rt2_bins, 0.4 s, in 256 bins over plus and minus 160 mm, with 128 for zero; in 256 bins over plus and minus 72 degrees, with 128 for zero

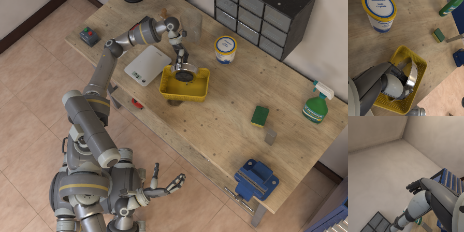R 534 -184 458, 47 87 16, 86 -49 14, 81, tips 13 -10 103, 18 89 104, 3 90 105, -11 90 102, -24 88 86. L 575 419 181, -20 -91 -36, -54 -21 82, 0, tips 14 -32 104, 18 -43 105, 6 -41 102, -10 -38 101, -22 -40 91. Camera 669 -570 1685, -8 43 -90, 99 -3 -11

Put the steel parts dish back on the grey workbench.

0 128 128 128 128 128 128 0 128 128 128 128 128 128 128 128 128 128 128 128 128 128 128 122 118 147 151 114 118 255 128 128 128 128 128 128 128 128 128 128 128 128 128 128 128
